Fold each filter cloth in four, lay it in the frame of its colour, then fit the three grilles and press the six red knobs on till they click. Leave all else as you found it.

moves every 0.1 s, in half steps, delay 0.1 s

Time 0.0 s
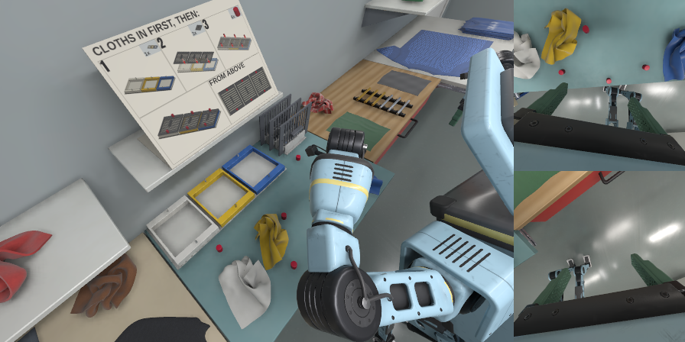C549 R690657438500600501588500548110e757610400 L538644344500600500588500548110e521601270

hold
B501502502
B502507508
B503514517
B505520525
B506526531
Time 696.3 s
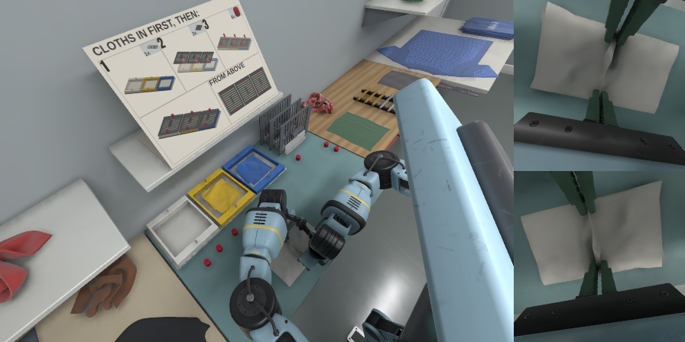C549 R523701321484597516570500572009e585645369 L507703339516597484430500429003e486636273

R500490500 L500488500
R500488500 L500488500
R500490500 L499488498
R500490500 L499488498500498500500
R499490498 L500490500
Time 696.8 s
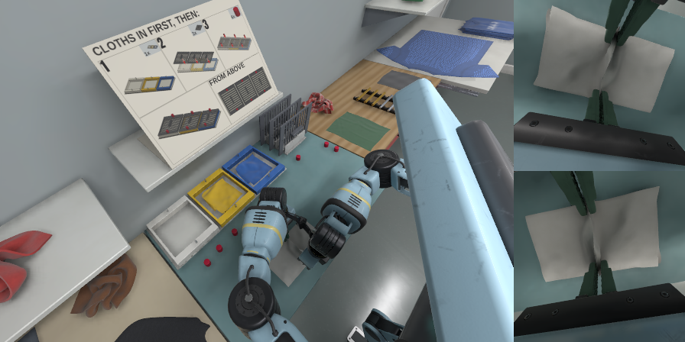C549 R523699321484597516570500572008e585643369 L507700339516597484430500428003e485634272

R499492498 L500492500
R500494500 L501492502
R500496500
R500498500 L502498499
R500498500
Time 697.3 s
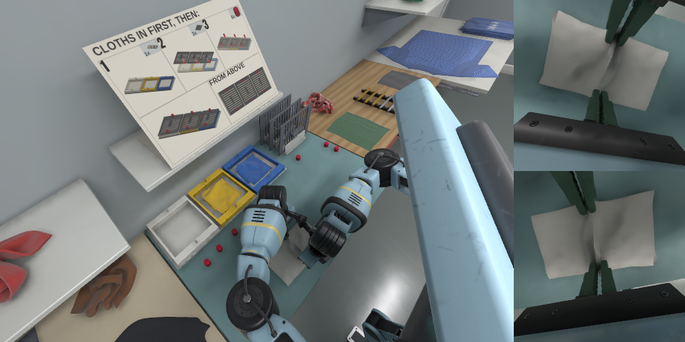C549 R523697321484597516570500572008e584643369 L507698339516597485431500428003e485633272

hold
hold
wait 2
L500498500
R500498500 L500496500
R500494500 L500494500
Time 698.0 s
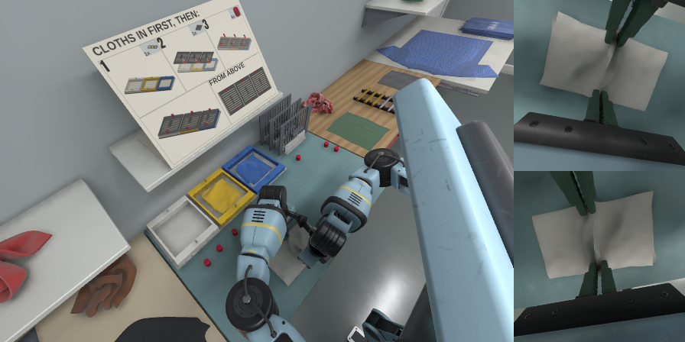C549 R523696321484597516570500572008e584642369 L507697339516597485431500428003e485633272

R500488500 L500490500498500501500
R500486500 L500486500
R500486500 L501484502
R500484500 L498484501
R500482500 L500484500
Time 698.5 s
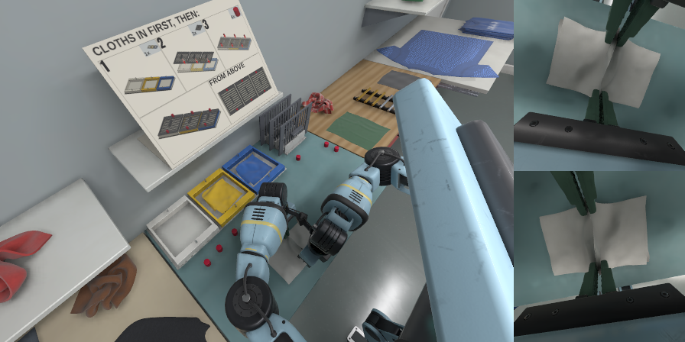C549 R523693321484597516570500572008e584641370 L507694339516597484431499428003e485632272

R500484500 L500484500
R500484500 L500482500
R500484500 L500482500
R500484500 L501484502
R500486500 L499486503
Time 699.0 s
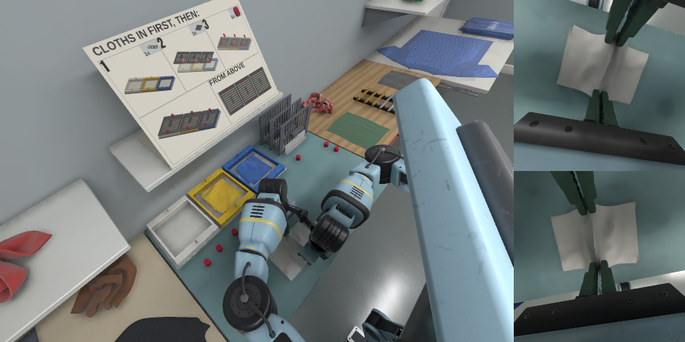C549 R523688321484597516570500572008e584639370 L507689339516597484431499428003e484630272

R500488500 L498488501
R500492500 L500492500
R500496500
hold
L500500500
hold
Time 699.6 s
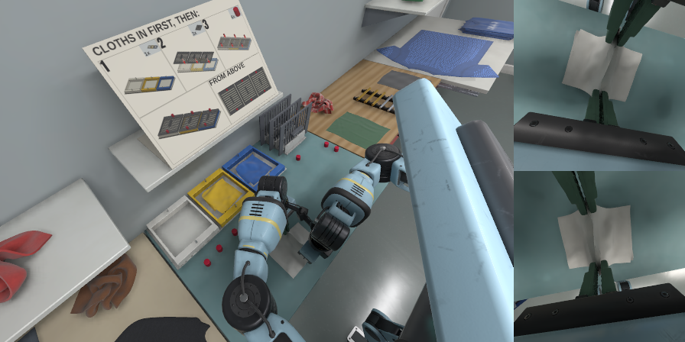C549 R523686321484597516570500572008e583638370 L507687340516597484431499428003e484628273

hold
R500500500
R500498500 L500498500
R500494500 L500494500
R500492500 L500490500
R500486500e497486502 L499486498
R500482500 L499484498
R500480500 L500480500
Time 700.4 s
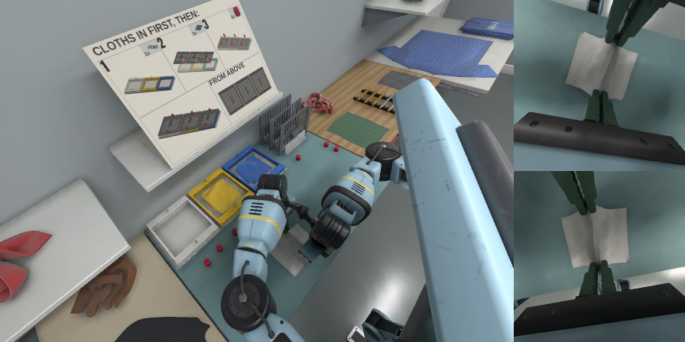C549 R523683321484597516570500572008e583636370 L507685339516597484431499428003e484627272

R500480500 L502478499e497482499
R498478501 L502476499
R498478501 L500478500
R500478500 L500480500499502498500
R500478500 L500478500
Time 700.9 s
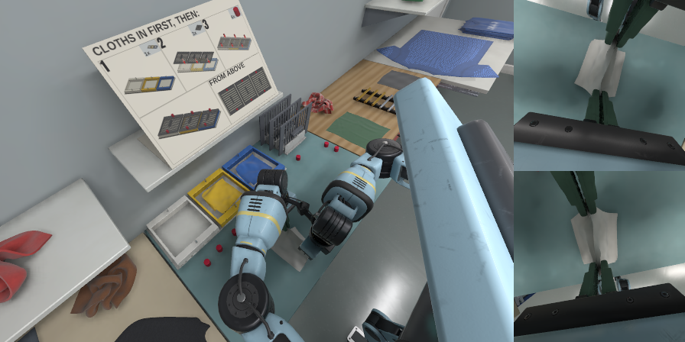C549 R523677321484597516570500572008e582632371 L507678339516597484430500428003e483623272

R500480500 L500478500502500499500
R500480500 L499480498
R500484500 L499486498
R498490501 L500490500
R500494500
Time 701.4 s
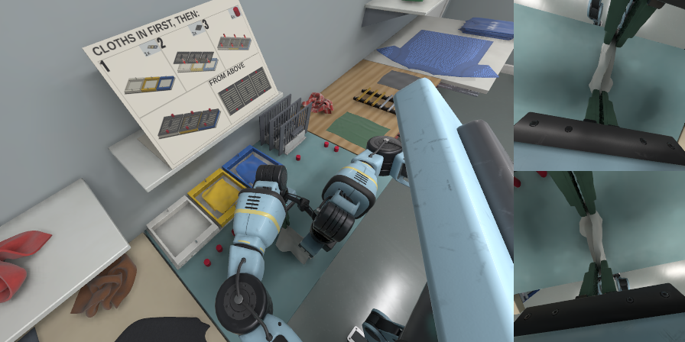C549 R523672321484597516570500572008e581630371 L507673339517597484430500428003e482621272

L500498500
hold
hold
R500500500500498500500 L500498500
R498498501 L499496498
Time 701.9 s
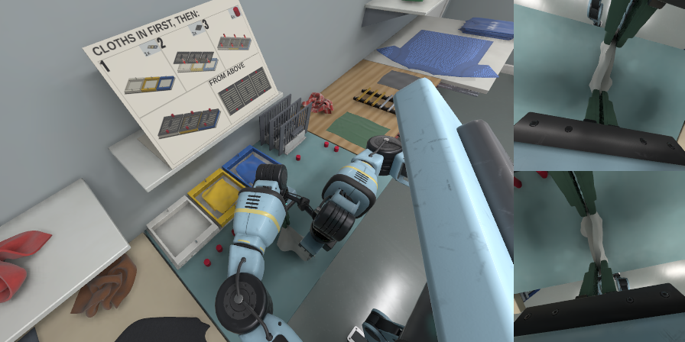C549 R523672321484597516569500572008e581630371 L507673339517597484430500428003e482621272

R498492501500496500500 L497492495500496500500
R498488501500494500500 L495488492500494500500
R498484501500490500500 L491482489500490500500
R497480499500486500500 L489478486498484501500
R496482500500480500500 L487482482499480503500
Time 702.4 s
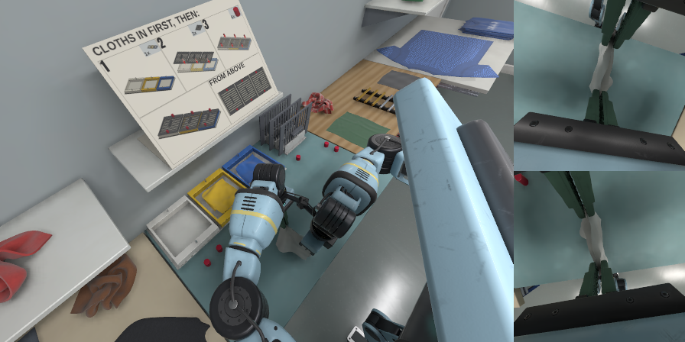C549 R522669322483597514564500577008e582629371 L505670337517597485435500424003e480620270

R494486501500478500500 L487488480501478502500
R494492501501476502500 L486492481500476500500
R496494500501476502500 L487494482500476500500e479492473
R496496500501474502500 L489496483501474502500
R494498501501474502500 L488496481501474502500
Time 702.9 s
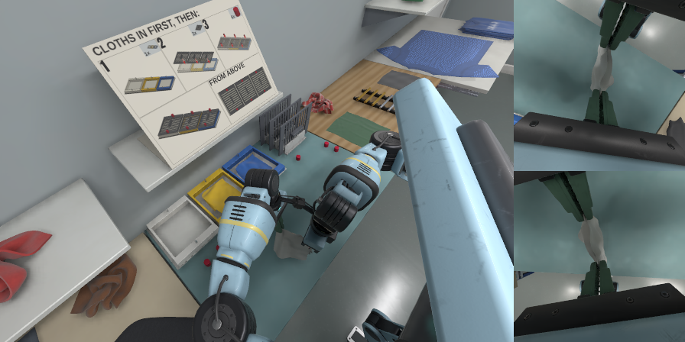C549 R521666322479597510544500590004e583626373 L501667332519598490456500410003e473618262

R494498501501474502500 L488498481501474502500
R494498501503474501500e506490506 L488498481501474502500
R494498501504474500490 L488498481503474501500
R493498500506474501500 L488500481507474500500
R492500498507476500500 L491500482508476502500
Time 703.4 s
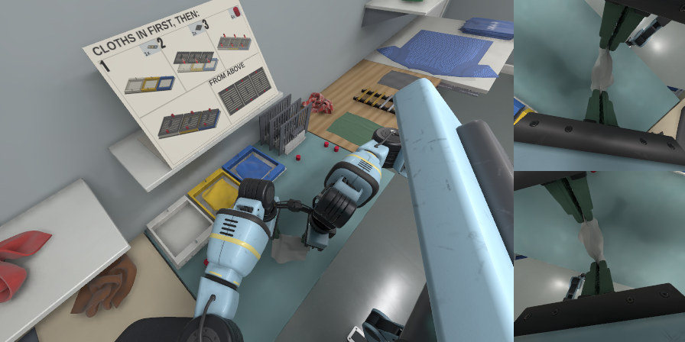C549 R519665322475597508520497598004e584625374 L498666327519598498479503402003e467619253

R490500499508476502500 L491500482508476502500
R490500499508474502500 L491500482509476499500
R491500501510474501500 L490500480509476499500
R491498501510476501500 L490500480508476502500
R490498499510476501500 L491500482508474502500
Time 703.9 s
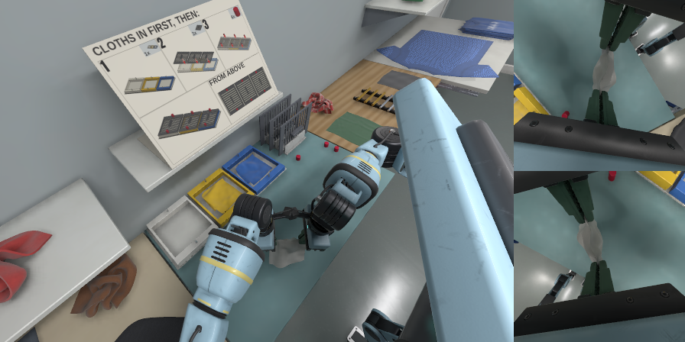C549 R516665322472596510497488599004e583623373 L495666321517598511502511401003e462620242

R490500499510476501500 L491500482510476501500e486498459
R488500500510476501500 L491500482511476503500e486496459
R488500500509478504500 L492500484512476504500
R490500499513478506500 L495502484513478506500
R491498501514478508500 L494498487513480506500
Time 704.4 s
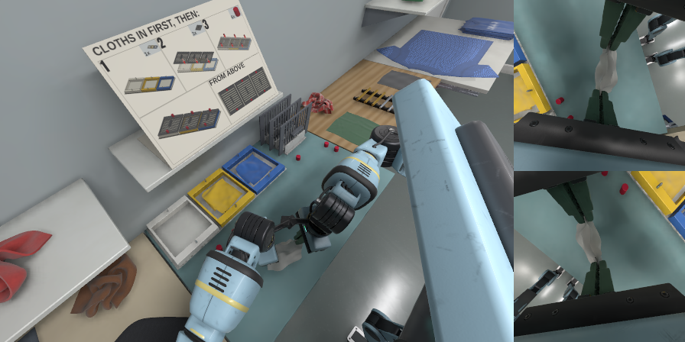C549 R513665322467593514476478594004e582622373 L493666317510596525523522405003e459620232

R490500499514480508500 L494500487514480508500
R490500499514480508500 L496500486517480508500
R490498499514480508500e496486498 L496500486516480507500
R490500499514480508500 L493500485514480508500
R490500499515480509500 L493500485514480508500
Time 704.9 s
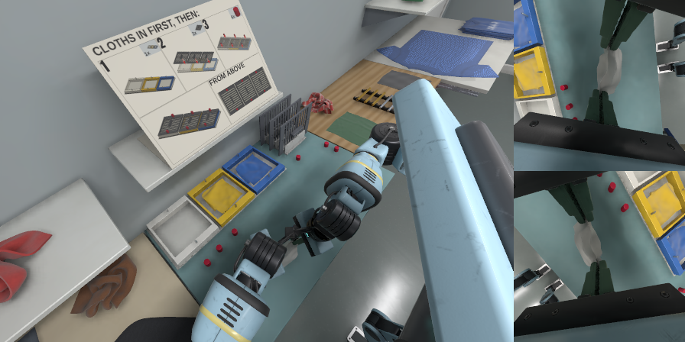C549 R511665322459589519462464586004e581620372 L492666313499593538537535414003e458621224

R488498500515480509500 L496500486515480509500
R488498500514480508500 L496500486515480509500
R490500499514480508500 L494500487514480508500
R492500498513482506500 L494498487513482506500
R493498500510486505500 L495498489510486505500
